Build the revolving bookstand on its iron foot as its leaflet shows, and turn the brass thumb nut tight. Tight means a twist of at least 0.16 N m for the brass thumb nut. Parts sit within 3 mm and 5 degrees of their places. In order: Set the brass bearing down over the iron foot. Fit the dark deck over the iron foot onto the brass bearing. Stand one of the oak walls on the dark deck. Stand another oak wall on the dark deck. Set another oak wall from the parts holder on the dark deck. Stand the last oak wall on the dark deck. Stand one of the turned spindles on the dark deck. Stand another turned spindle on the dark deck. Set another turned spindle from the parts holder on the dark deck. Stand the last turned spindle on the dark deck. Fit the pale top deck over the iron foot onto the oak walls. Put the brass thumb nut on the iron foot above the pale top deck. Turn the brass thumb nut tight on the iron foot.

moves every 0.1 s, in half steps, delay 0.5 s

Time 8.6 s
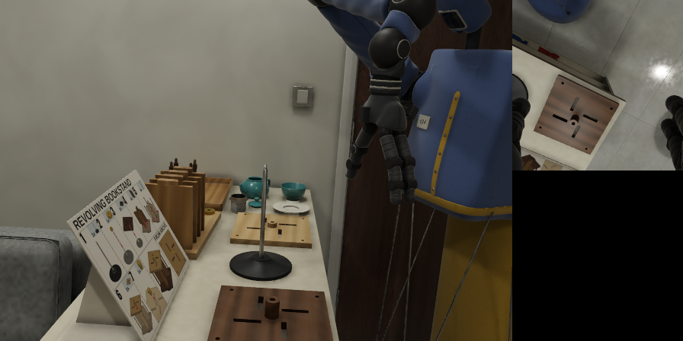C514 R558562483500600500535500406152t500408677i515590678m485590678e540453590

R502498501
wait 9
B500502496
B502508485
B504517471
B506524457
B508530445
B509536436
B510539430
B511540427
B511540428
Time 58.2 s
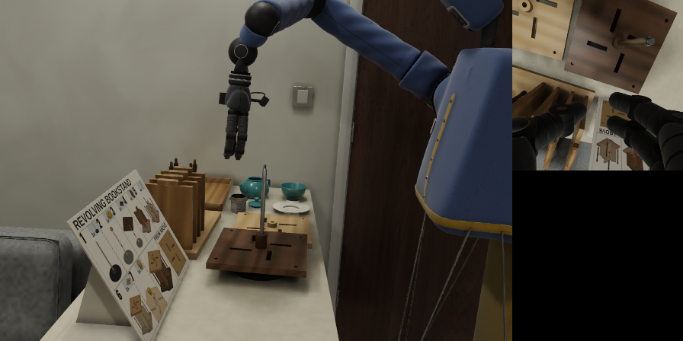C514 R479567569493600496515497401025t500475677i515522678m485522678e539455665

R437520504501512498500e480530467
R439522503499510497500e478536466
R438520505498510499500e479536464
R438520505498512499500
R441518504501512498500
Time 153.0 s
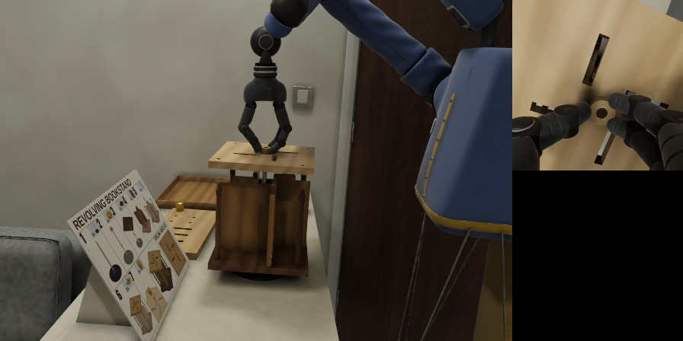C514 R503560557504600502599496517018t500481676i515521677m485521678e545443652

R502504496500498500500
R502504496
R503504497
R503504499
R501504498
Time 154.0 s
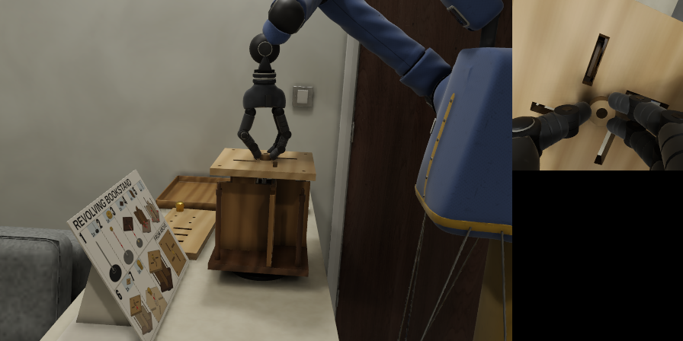C514 R502564557504600501598496521018t500481676i515521677m485521678e543446652

R502504496e494506499
R502506496e495508497
R503506497e496506498
R503504497e496508500
R502504496e494508499
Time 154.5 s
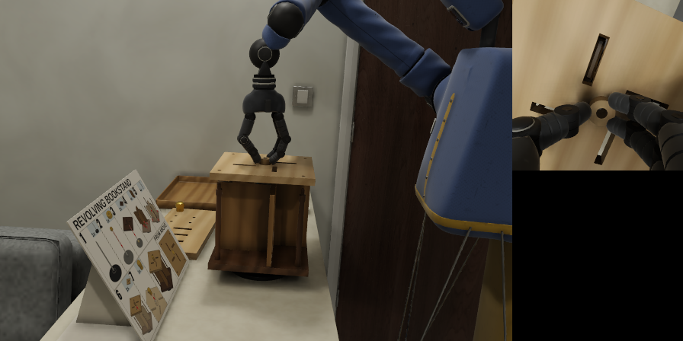C514 R502567557504600501598496521018t500481676i515521677m485521678e542447652

R501506498500500500500i500483494m500479491e494508499
R503504499e494508499
R503504499e494508499
R503504497e495508497
R503506497e495510497
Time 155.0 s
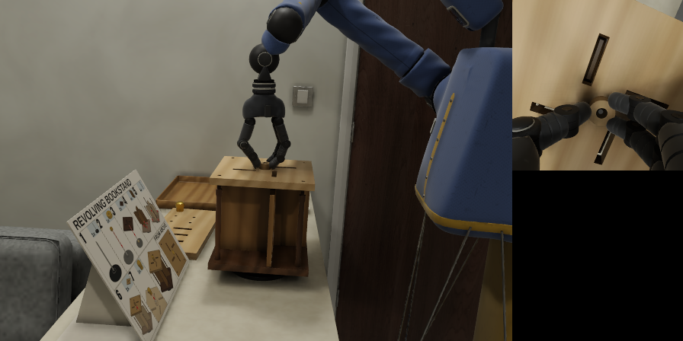C514 R502571557504600501598496521018t500481676i515521677m485521678e541449652

R503506499e495510497
R503504499e495508497
R503494497
hold
hold
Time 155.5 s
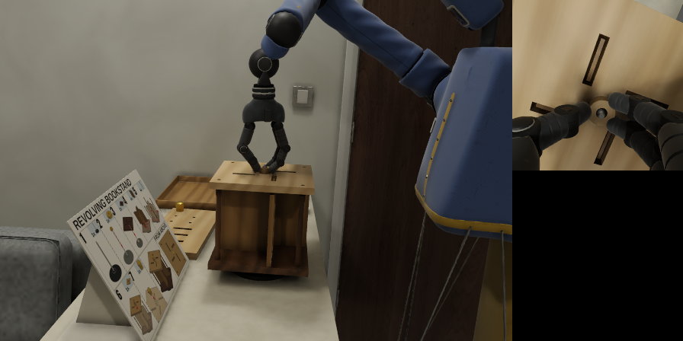C514 R502574557504600501598496521018t500481676i515521677m485521677e540450652

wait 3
R503498499t500522490i500484494m500481492
Rt500510496i500493498m500491497
Rt500499500i500501500m500501500
Rt500498500i500502500m500502500
Rt500497500i500503500m500503500
Rt500497500i500504500m500503500
Rt500491500i500508500m500507500
Rt500490500i500506500
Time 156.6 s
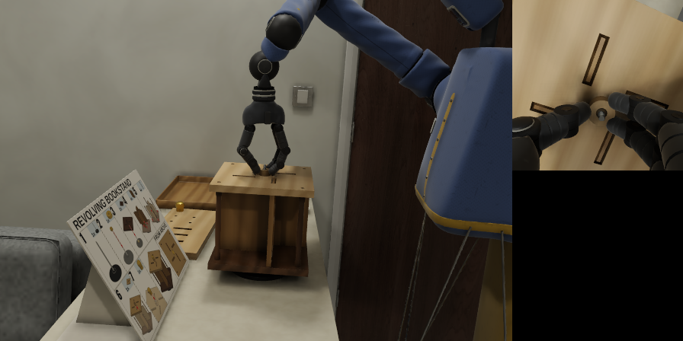C514 R502575557504600501598496521018t500481676i515521678m485522678e539451652

Rt500489500i500503500m500503500
hold
Rt500495501
R502484496
R502462496t500495501i500501500m500501500
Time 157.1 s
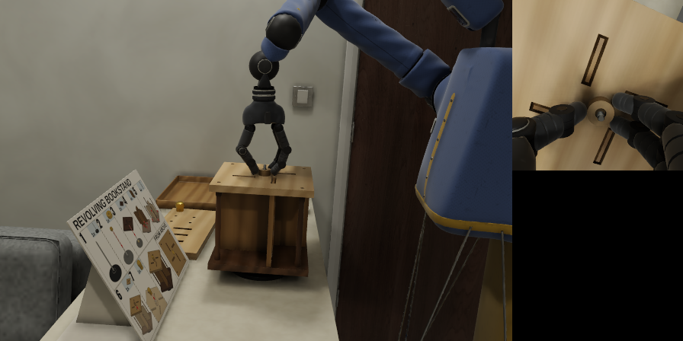C514 R502575557504600501598496521031t500474676i515528678m485528678e539451652

R500430500500498500500t500502500i500498500m500498500
R496404505500492500500t500501500i500501500m500501500
R475426535499488502500t500502499i500499500m500499500
R447476572501486503500t500507498i500496499m500496499e518484537
R428520594500486500500t500501500i500501500m500501500e504506544
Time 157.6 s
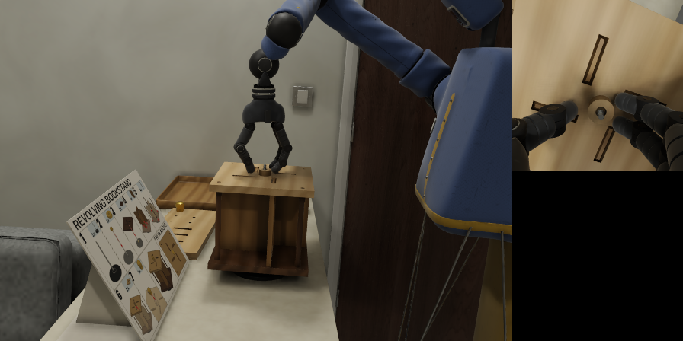C514 R502573557504600501598496521042t500465677i515529678m485529678e540451652

R426538598500486500500t500503500i500498500m500498500
R430544595502486501500t500499501i500503501m500503501
R430542593501486503500
R433542592501488503500
R432542594501488503500
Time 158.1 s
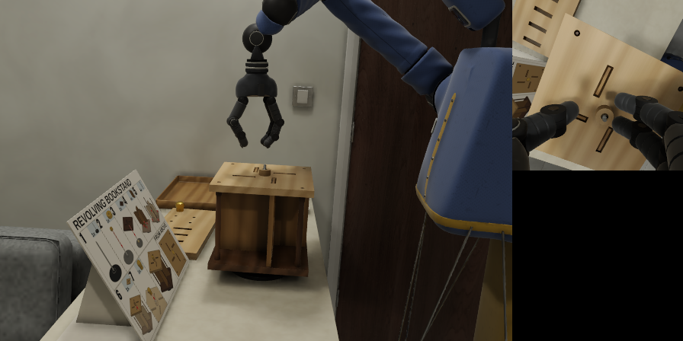C514 R494558568503600501595497530037t500468675i515528677m485528677e547442658

R430542593501486503500e489528528
R428544594501486503500e488528525
R429544593500488504500e486536526
R429542593500488504500e477558540
R430542593501488503500e471574544
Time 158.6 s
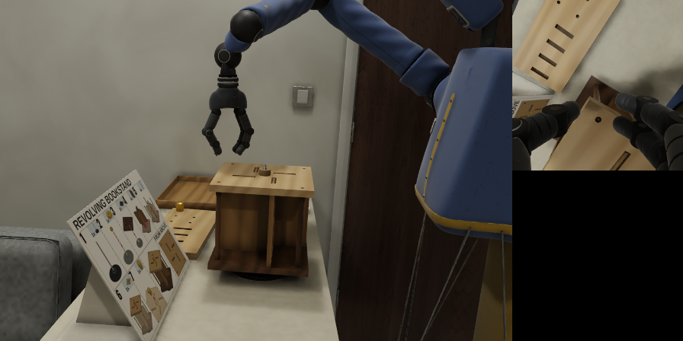C514 R475571595503600501591497542039t500468676i515530678m485530678e545448670

R430544595501488503500e471576539
R428544594501486503500e473574529
R429542593501486503500e474574523
R436550585501488503500
R442562577501490503500e473578512
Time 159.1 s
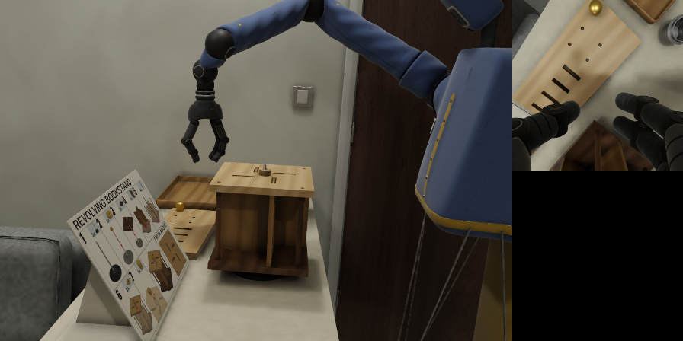C514 R455583622501600501585498553040t500468676i515530678m485530678e542457679

R454574556503492503500e472586509
R470584537501496503500
R486590516501498503500
R497592501e482580509
R502580496e483578508
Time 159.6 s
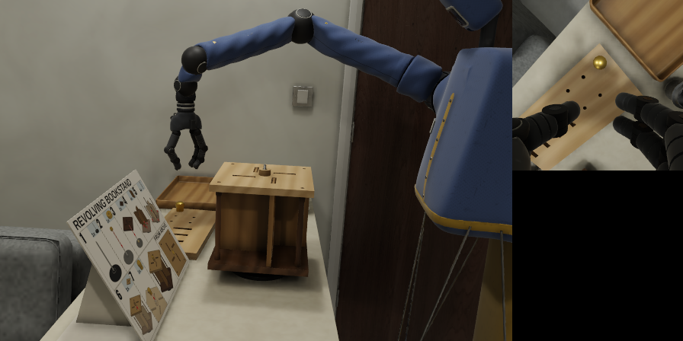C514 R437597648501600500578499563040t500468676i515530678m485530678e536475687

R502562496e488562503
R502534496
hold
hold
R503496497
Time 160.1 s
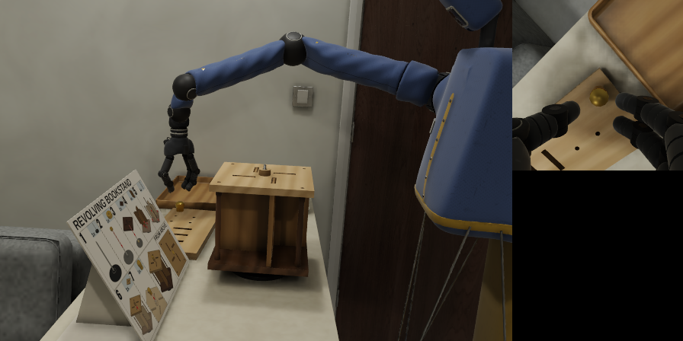C514 R431621655500600501576499565040t500468676i515530678m485530678e530495690

hold
hold
hold
R502496496
hold
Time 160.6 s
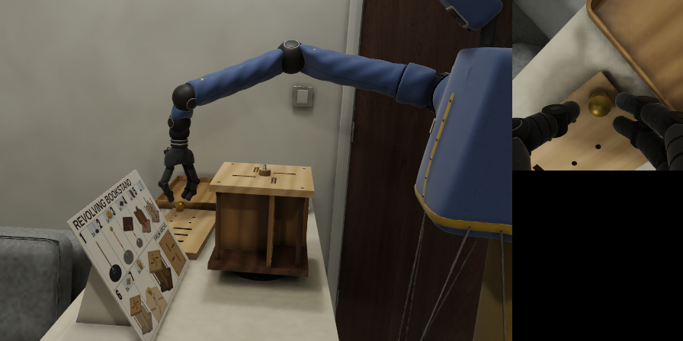C514 R431628655500600501576500565040t500468676i515530678m485530678e529502691

R503496497
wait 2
R503510499t500501500i500499500
R503524499
R503530499
R503526499t500503500i500496500m500495500
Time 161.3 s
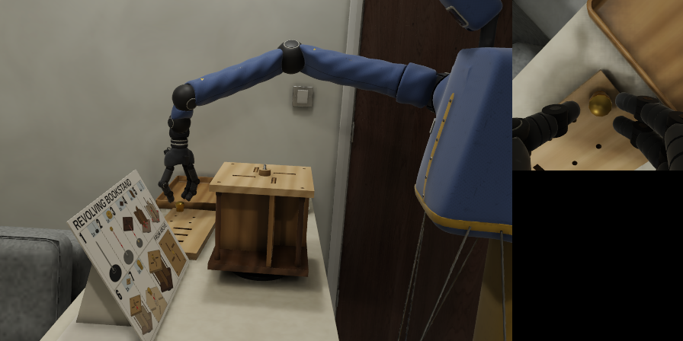C514 R431628655500600501576500565040t500468676i515530678m485530678e529502691

R501514498500500500500t500504500i500495500
R502502496t500504500i500495500m500495500
Rt500504500i500495500m500495500
Rt500504500i500495500m500495500
Rt500504500i500495500m500495500
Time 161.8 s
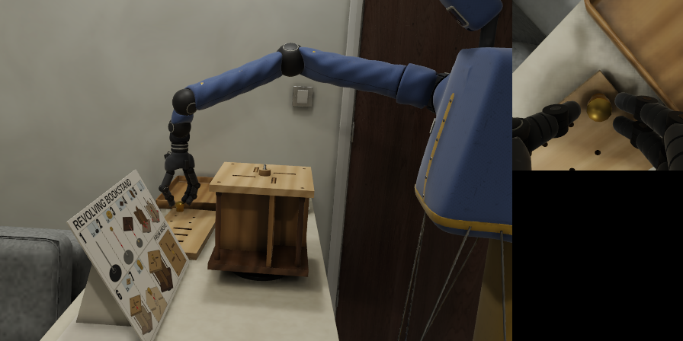C514 R432632655500600501576499565038t500469676i515529678m485530678e528505691

Rt500504500i500495500m500494500
Rt500501500i500499500m500499500
Rt500506498i500495498m500496498
Rt500512495i500491496m500492496
R503494499t500516494i500488495m500488495
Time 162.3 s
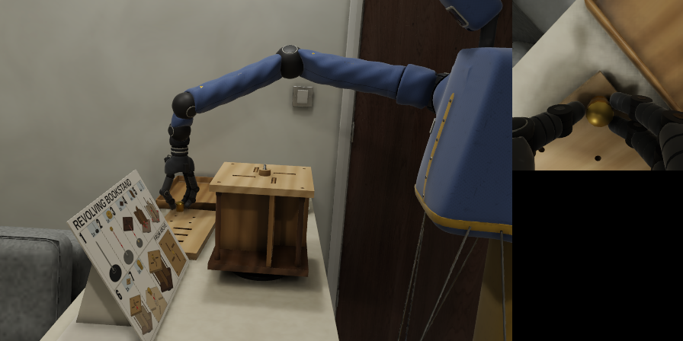C514 R432634655500600501576499565026t500474676i515523678m485523678e528507690

R503476499i500489496
R501454498i500488496
R501426498
R503404499
R503384499
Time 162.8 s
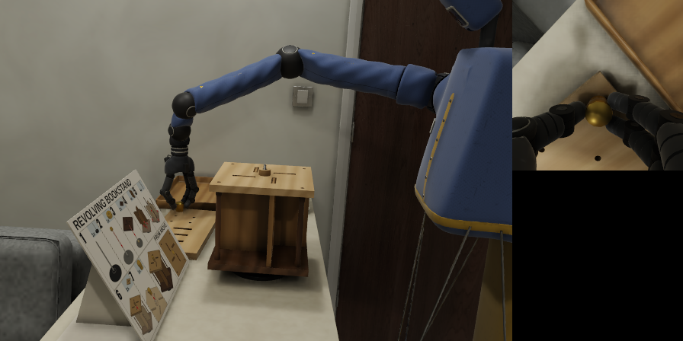C514 R432635655500600501576499565022t500476676i515520678m485520678e528507690

R503370497
R505366494501496498500e513428477
R511368485501492498500
R527380462501478498500
R546398440501462498500
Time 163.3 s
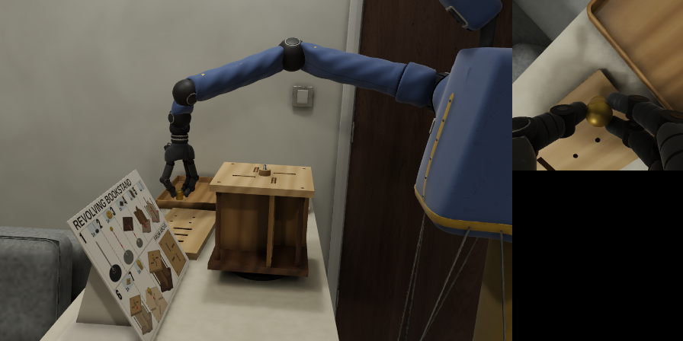C514 R432621655500600501576500565020t500477676i515520678m485520677e530498692

R565428417501450498500
R576452403501440498500
R579466396501436498500
R580470394502434496500
R580472394502434496500e510456463
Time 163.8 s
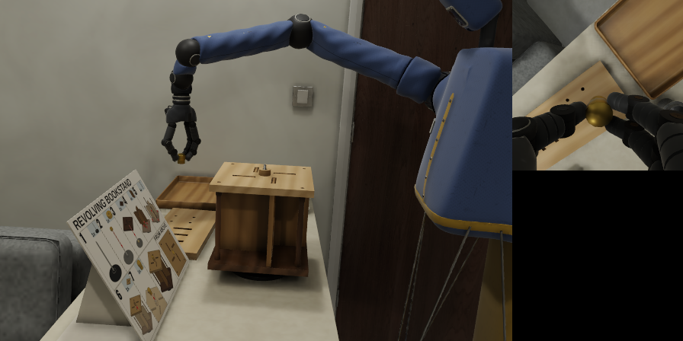C514 R434587652500600501570500571020t500477676i515520678m485520677e536478690

R581472392499434497500e510456463
R582472395499434497500
R582472395499434497500
R580472394501434498500
R580472394501434498500
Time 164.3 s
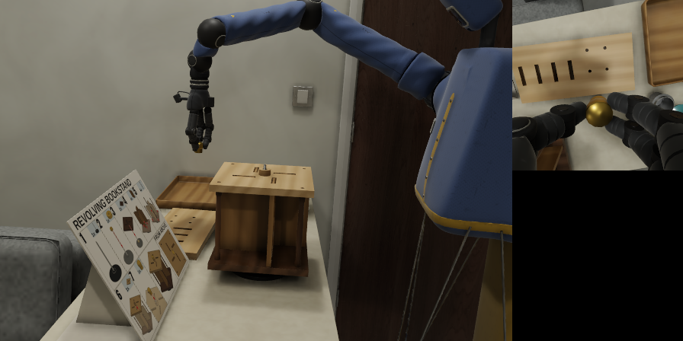C514 R453574627500600502523498597020t500477676i515520678m485520677e542462686

R581472392499434497500
R580470394499436497500
R581472396498436499500e516464441
R579474396498436499500
R575478400498438499500
